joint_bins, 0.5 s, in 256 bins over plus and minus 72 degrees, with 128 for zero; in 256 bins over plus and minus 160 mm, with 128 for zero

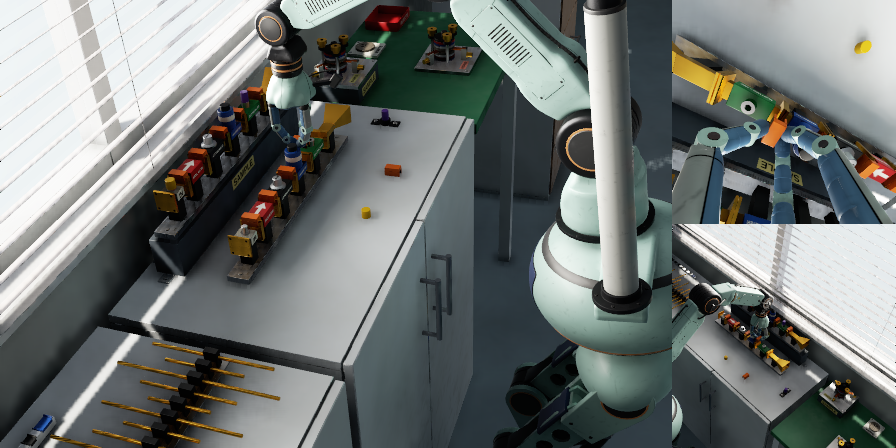R joints 6 31 80 1 62 -96, 553 -57 117, -2 0 -100, 0 100 0, 10, tips 0 -27 146, 5 1 147, -6 2 147. Torso joints 272. Base. Camera -125 1326 1002, 33 -74 -58, -93 -35 -9

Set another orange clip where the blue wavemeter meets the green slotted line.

127 128 129 127 126 130 17 128 128 128 128 128 128 128 128 128 128 128 128 128
